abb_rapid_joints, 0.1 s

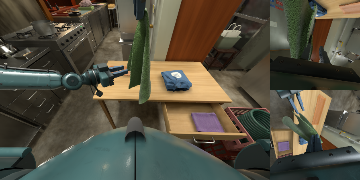R joints 129 16 -83 93 94 -98 143, 446 -10 1298, 57 0 -82, 75 42 52, 3. L joints 105 57 -124 127 129 19 -42, 464 57 1086, 56 -82 -15, 82 57 -1, 30. Torso joints 421. Base. Head 0 49. Camera 107 0 1346, 66 0 -75, 0 -100 0
T_ROB_R: MoveAbsJ [128.7,16.1,-82.9,93.5,94.3,-98.2,143.0], vmax, fine, tool0;
T_ROB_R: g_MoveTo 3.3;
T_ROB_L: MoveAbsJ [104.5,56.6,-124.0,127.0,129.0,19.1,-41.5], vmax, fine, tool0;
T_ROB_L: g_MoveTo 29.6;
Set_torso [420.8];
Set_base [0.0,0.0,0.0];
Set_head [0.1,48.8];

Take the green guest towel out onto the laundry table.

T_ROB_R: MoveAbsJ [128.8,16.1,-82.9,93.5,94.3,-98.2,143.2], vmax, fine, tool0;
T_ROB_R: g_MoveTo 1.9;
T_ROB_L: MoveAbsJ [104.1,54.5,-123.8,125.6,129.6,19.9,-41.5], vmax, fine, tool0;
Set_base [0.0,-0.1,0.0];
